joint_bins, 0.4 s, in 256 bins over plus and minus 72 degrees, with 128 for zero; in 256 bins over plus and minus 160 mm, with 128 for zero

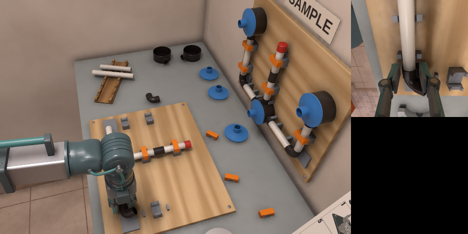R joints 3 84 87 88 0 -87 87, 669 -28 894, -5 0 -100, 100 0 -5, 32. Torso joints 696. Base. Camera 682 -455 1662, 20 66 -72, 96 -28 1

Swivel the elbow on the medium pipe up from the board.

128 128 133 133 127 123 128 36 128 128 128 128
